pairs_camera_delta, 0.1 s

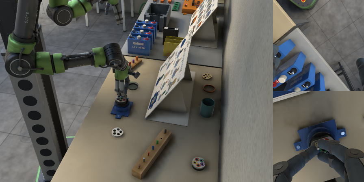R -58 10 1350, 3 84 54, -41 50 -76, 0, tips 0 -10 145, 12 7 147, -12 5 145. L -136 -426 1715, 0 77 63, -56 -52 64, 126, tips 0 75 145, 12 -74 147, -12 -74 147. Base. Camera 1802, 0 -77 -64

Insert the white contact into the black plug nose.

R: position x=+0 y=+0 z=+0 grip=+10 thumb thumb_x=+0 thumb_y=-6 thumb_z=+0 index index_x=+0 index_y=+8 index_z=+0 middle middle_x=+0 middle_y=+8 middle_z=+1 | L: position x=+0 y=+0 z=+0 | base forward=+0 left=+0 turn_left=+0.0
